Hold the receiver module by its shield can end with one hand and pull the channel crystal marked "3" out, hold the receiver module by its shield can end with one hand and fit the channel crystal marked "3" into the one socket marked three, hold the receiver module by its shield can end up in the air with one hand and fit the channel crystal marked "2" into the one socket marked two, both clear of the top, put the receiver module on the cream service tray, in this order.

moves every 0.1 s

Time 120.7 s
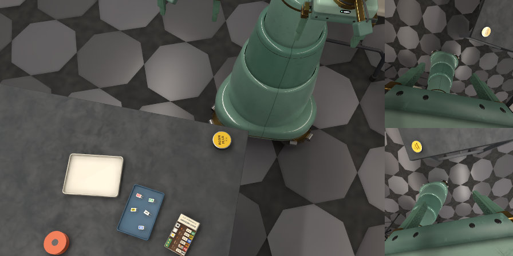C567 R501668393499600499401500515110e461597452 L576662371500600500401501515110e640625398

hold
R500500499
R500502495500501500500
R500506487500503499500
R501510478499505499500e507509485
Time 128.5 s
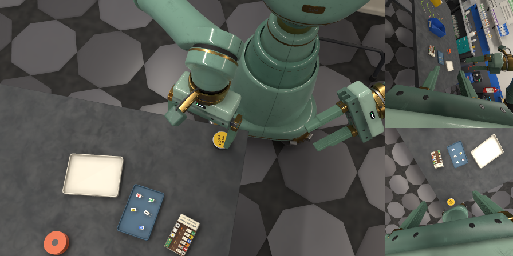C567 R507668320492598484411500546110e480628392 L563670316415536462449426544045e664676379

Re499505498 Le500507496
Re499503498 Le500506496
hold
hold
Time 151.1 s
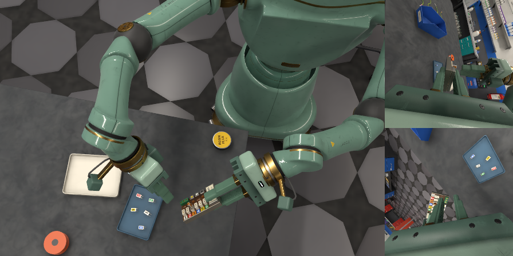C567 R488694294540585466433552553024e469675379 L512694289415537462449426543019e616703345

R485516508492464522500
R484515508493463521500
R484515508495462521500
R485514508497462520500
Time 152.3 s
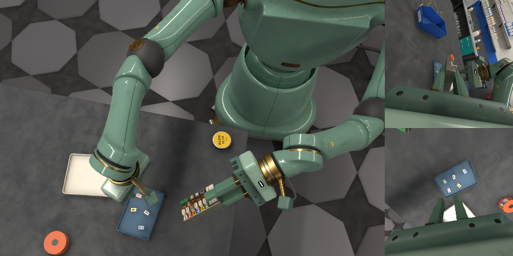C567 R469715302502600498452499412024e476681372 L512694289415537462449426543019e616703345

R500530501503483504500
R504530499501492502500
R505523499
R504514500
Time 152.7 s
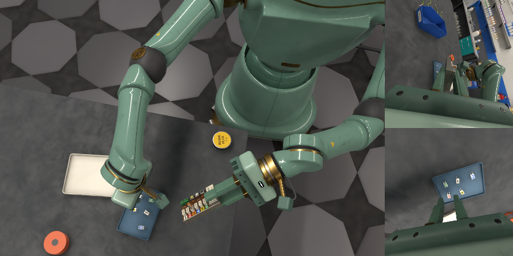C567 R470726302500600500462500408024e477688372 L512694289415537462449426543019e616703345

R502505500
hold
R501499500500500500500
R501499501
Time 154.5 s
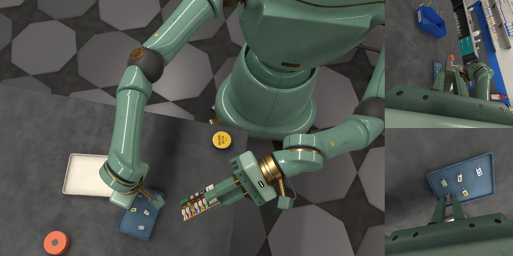C567 R467735304500600500461500408017e475692374 L512694289415537462449426543019e616703345

R500499501500500500496
hold
R500499501500500500497
hold
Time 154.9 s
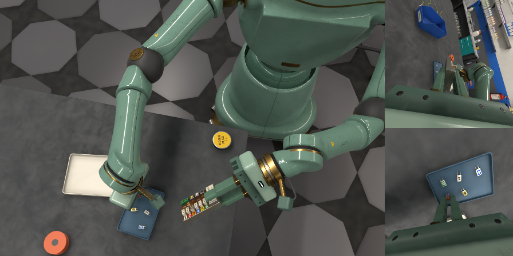C567 R466735304500600500461500408010e475692374 L512694289415537462449426543019e616703345

R501499500
hold
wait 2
R500493501 L501498502501501500500
R500486501 L502497503502502501500
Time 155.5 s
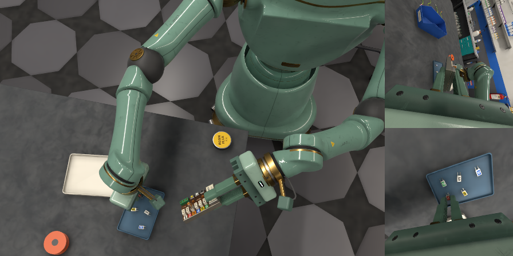C567 R467734303500600500461500408010e475691374 L512693289415537463449426543019e616703345

R501475501499502499500 L504497504504503501500
R503468502499506498500 L506497506506505501500
R507467503498514495500 L507495508508507502500
R512470505496523492500 L509493510509508503500
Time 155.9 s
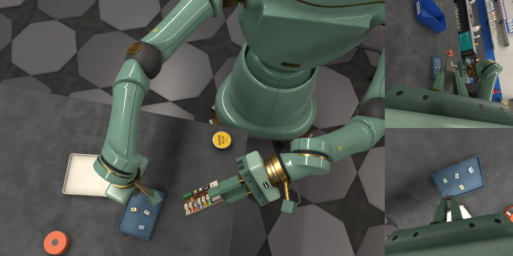C567 R468722304503600498452500412010e473686374 L515692291412538472453421540019e617702344

R516474507496531488500 L510492511511510503500
R518475508497536484500 L511492512513511503500
R520476508498538482500 L512491512513511504500
R520476509500539481500 L513491512513511505500
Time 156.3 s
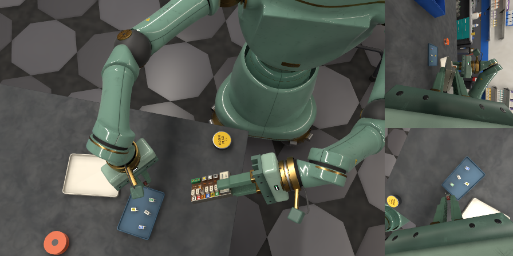C567 R475712307520597487417510445010e466683382 L519690296407537492462413532019e619701343

R520476509502538479500 L513490513513511505500
R520476509503537478500 L513490513513511505500
R520476509505536477500 L512490513513512506500
R520475508507535476500 L513490512513512506500
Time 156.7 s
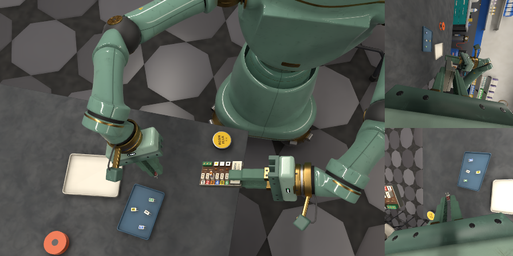C567 R483702310538589475408538494010e460681390 L524686301405529513474406520019e621701343

R520475508509534474500 L513489512513511506500
R520475508510533473500 L513489512513511507500
R519474509512531472500 L513489513513511507500
R519474509513529472500 L513489512514510507500
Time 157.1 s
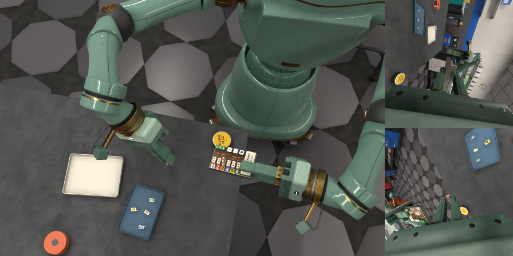C567 R491692313555576465436565541010e455680398 L530682306407516532485401505019e621700342

R520474509515528471500 L513489512513510508500
R519474509516526470500 L514489512513510508500
R518473509517524469500 L512490511512509507500
R518473509518523469500 L511491509511508507500
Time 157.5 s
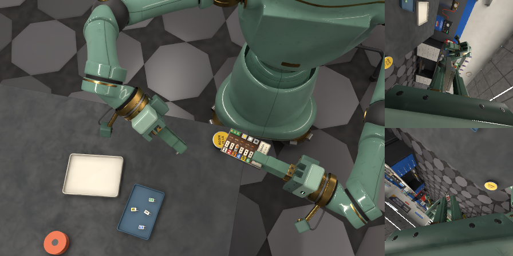C567 R499681317569558457488568572010e452680406 L535677310411499546495401488019e621702343

R518473509520521468500 L509493508509507506500
R518474509521518468500 L508494506507505505500
R518474509521516467500 L505495504504503503500
R518473510522514466500 L503496503503502502500
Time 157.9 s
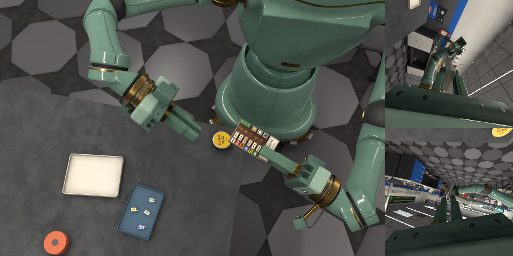C567 R506671320578538450536538585010e450680412 L538675312415487552501402478019e621704343

R518474510522512467500
R518476508521509468500 L501499502501501501500
R520482503517506474500
R523489497513504482500
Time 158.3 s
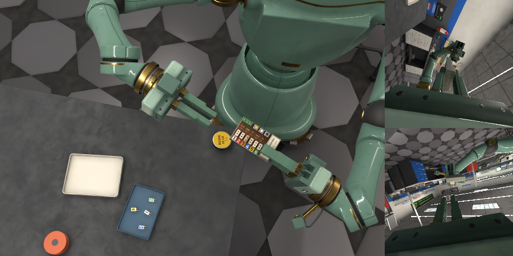C567 R514661323583516447555491583010e449680416 L539675313416485553502403476019e621704344

R527497490507502490500
R528502486e505498481
R522504488
R514503493
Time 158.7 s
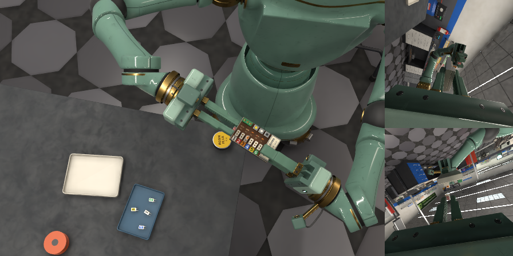C567 R525661318584512447555481582010e451679409 L539675313416485553502403476019e620704344

R507501498 L500499501
R502500500
hold
hold
hold
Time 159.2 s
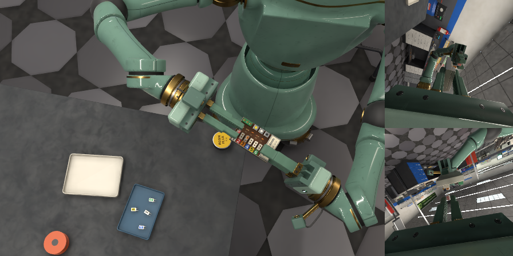C567 R526662317584512447555481582010e451680408 L539675313416485553502403476019e620704344

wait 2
R504501500499500500497
R507503500499501499500
R507504500499501499509
R505503500499501500497
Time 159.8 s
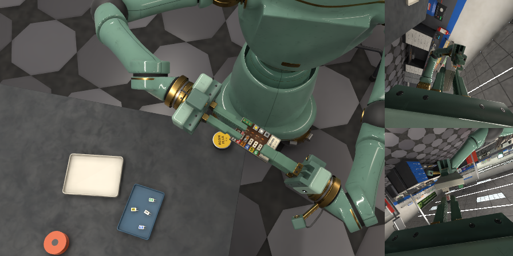C567 R528663317583511446555482581009e451680408 L539675313416485553502403476019e620704344

R502502501
R501502501500500500500
hold
hold
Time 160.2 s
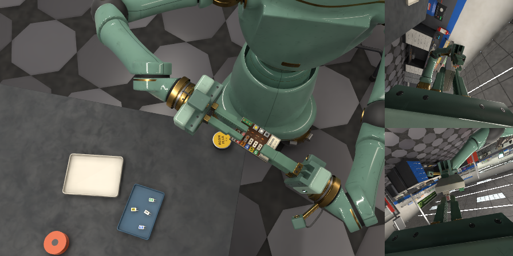C567 R529664317583511445556482581009e451681408 L539675313416485553502403476019e620704344

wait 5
R500500502
hold
R500501502
R501502502
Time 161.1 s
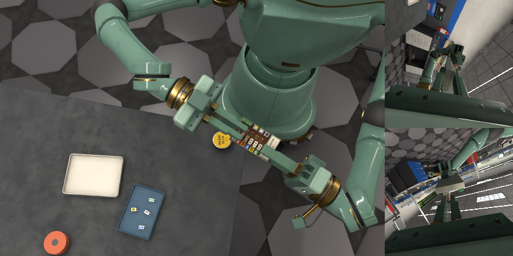C567 R528665317583511445556482581009e451681408 L539675313416486553502403477019e620704344

hold
hold
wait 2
R500501501
R500502501499500500500
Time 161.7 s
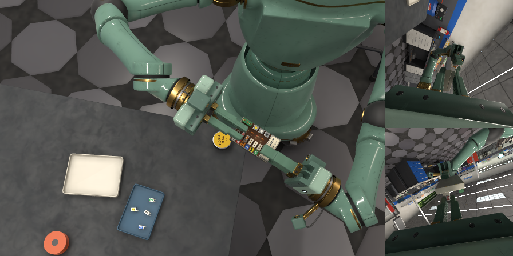C567 R528665317583511445556482581009e451681408 L539675313416486553501403477019e620704343

R500503501
R500504502
R501505502500500500500
R501507503500500499500
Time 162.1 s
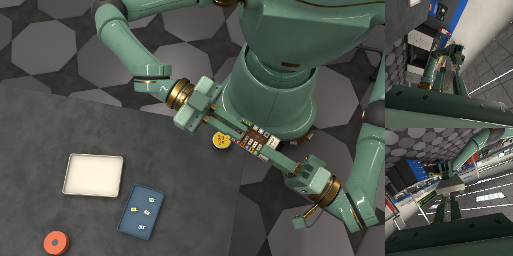C567 R528666318583509445556483581009e451682409 L539676313416488553500403478019e621703343

R500508503
R500508503
hold
R501505502
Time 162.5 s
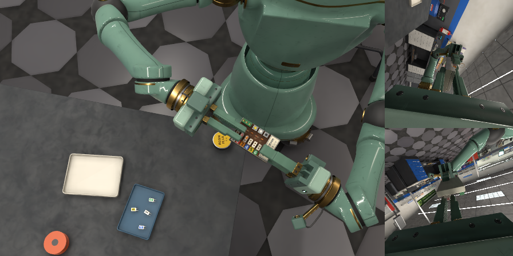C567 R528668318583508445556482581009e451683410 L539676313416488553499402478019e621703343

hold
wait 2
R501499501
R501495500501500502500
R501494499
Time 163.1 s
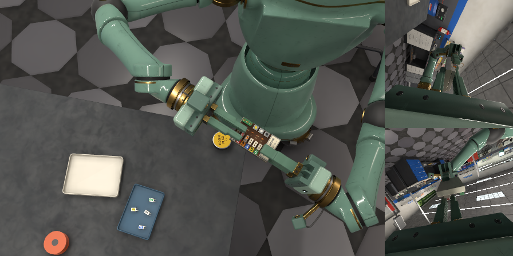C567 R528667318583509445556483581009e451682409 L539675313416486553501403477019e621703343

R501496499501499502500
hold
hold
hold
R500498501500501500515
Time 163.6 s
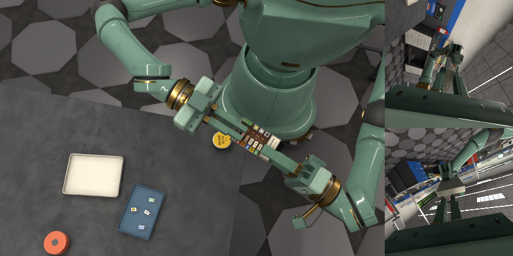C567 R528666317583511446555483581009e451682408 L539675313416485552503403476019e620704344

hold
hold
hold
hold
R499496501499500500500
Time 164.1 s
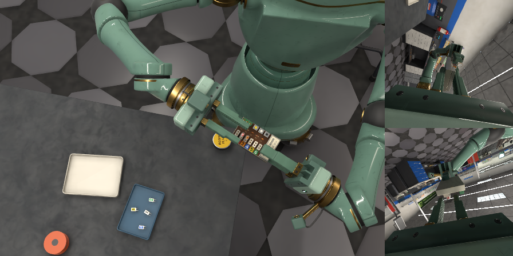C567 R528666317583511445556482581024e451681409 L539675313416485553502403476019e620704344

R498492502499499501540
R498490500502498505540 L499500500499499500500
R498491497504497510537 L497501499497497499500
R496501491504492517500 L492504495493493497500
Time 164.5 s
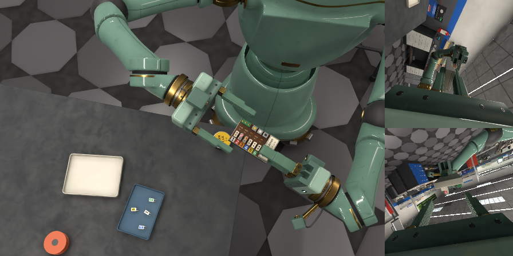C567 R527663317583518447555485582076e452678406 L538675313415487552502402478019e621704344

R493512487503487523500 L486508490488489494500
R489519483498483526500 L479513485482484491500
R484522481493480527500 L475515482478480489500
R480523480488479527500 L471517479474476488500
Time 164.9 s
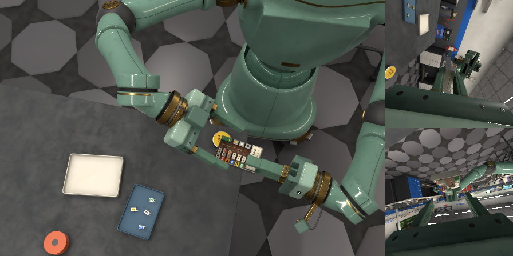C567 R523670310582546466537503593076e459674392 L530681307406508533492400501019e621703343

R478523480483480526500 L470518476472475488500
R477521482480483526500e513492483 L471517475472475487500
R476519484479486526500 L473515476473475487500
R478515487479490526500 L476512479475478489500
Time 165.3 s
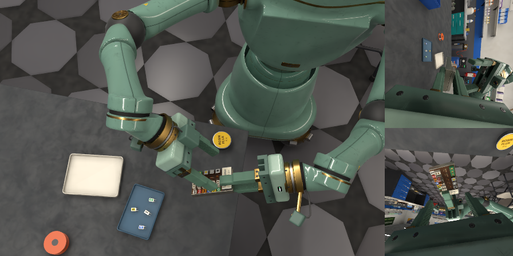C567 R513679302569566470506536593076e465671384 L518688296406532491467411532019e619703344

R481512491480494524500 L480509483478481491500
R485508494484497518500 L485506488484486494500
R489505497489499511500 L490503492489490496500
R495502499495500505500
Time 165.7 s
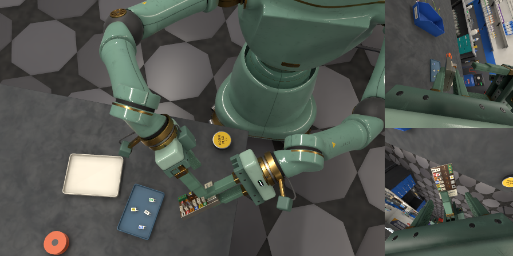C567 R507683299552574458488556582076e463672386 L511692290414536464450425543019e614702345

hold
hold
hold
L500499501499500500500
hold
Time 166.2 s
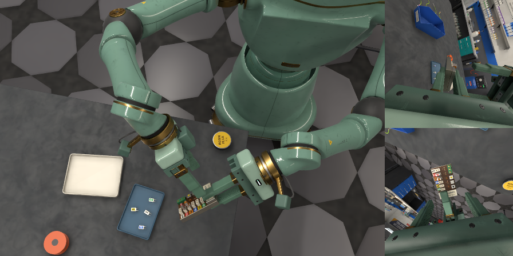C567 R506683299551574457487556582076e463672386 L511692290415536462449426544019e614702345

hold
R506505496499500501491
R511511492
R514516490499500500500
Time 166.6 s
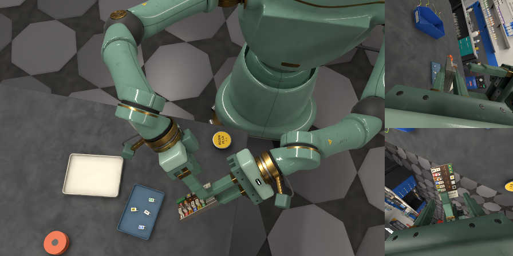C567 R508685298550574456487557581067e464673385 L511692290415536462449426544019e614702345

R514515490
R511512492
R508510494
R505506496
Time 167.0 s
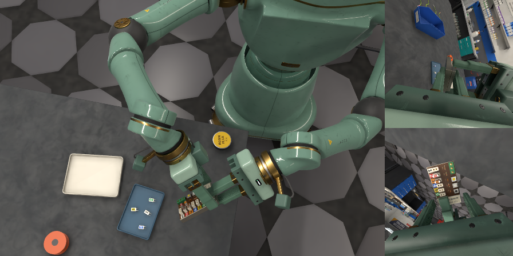C567 R513691293551574456487557581067e466676382 L511692290415536462449426544019e614702345

R503503498
R501501500
hold
hold
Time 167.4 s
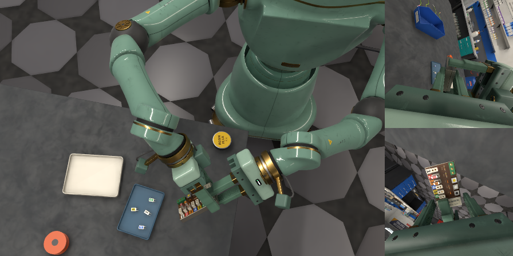C567 R514692292551574456487557581067e466676382 L511692290415536462449426544019e614702345

R500499501500501500476
hold
hold
hold
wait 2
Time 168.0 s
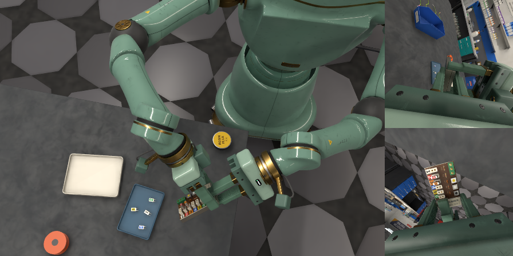C567 R513692292550574455488557581054e466676382 L511692290415536462449426544019e614702345

L500499501500500500526
hold
hold
hold
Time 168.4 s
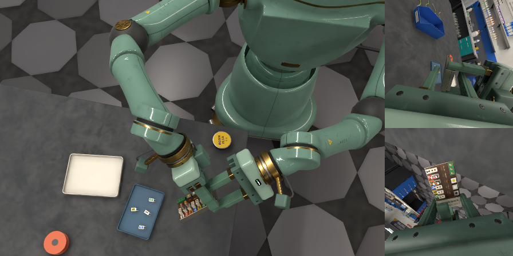C567 R513692292550574455488557581054e466676382 L511692290415536462449426544045e614702345

R499499500 L503499501
R495501498 L507497503
R487505498501500501500 L515493507
R477509499502501502500 L523490511
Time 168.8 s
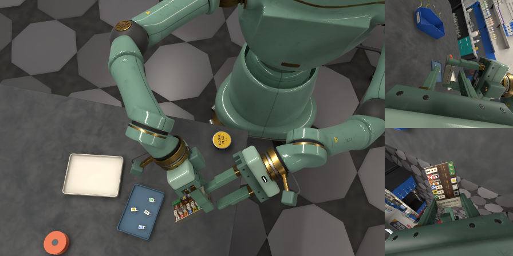C567 R511694292550574456488557582054e466677382 L514691291415536462449426544045e617703345

R466512504506503505500 L529488513
R455516511511505507500 L530487514
R448518518514507510500 L526489512
R443519523516508511500 L518491509
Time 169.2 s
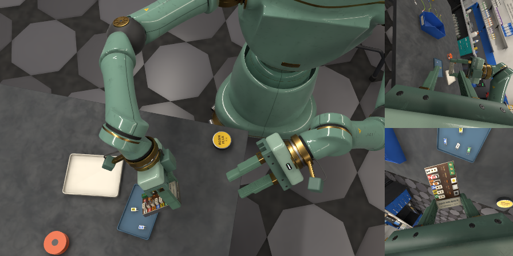C567 R494700295541584464489544589054e465676384 L525686296415536461449426544045e627707343

R441520525517509513500 L511494506
R441520526516509513500
R441520526516510514500
R440519526516510515500
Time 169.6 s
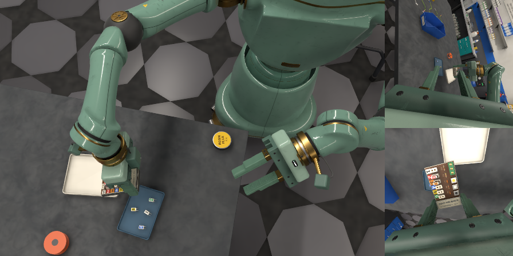C567 R466710307518597483497518598054e463674386 L528685297415536462449426544045e629707342

R444519524514509514500
R450521521512508513500
R462525517509507511500
R477529511506504507500
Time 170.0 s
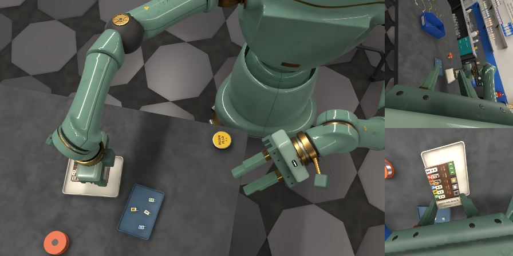C567 R447720315502600498507502600054e463675385 L528685297415536462449426544045e629707342

R489528505503502504500
R496521502
R500511501
hold
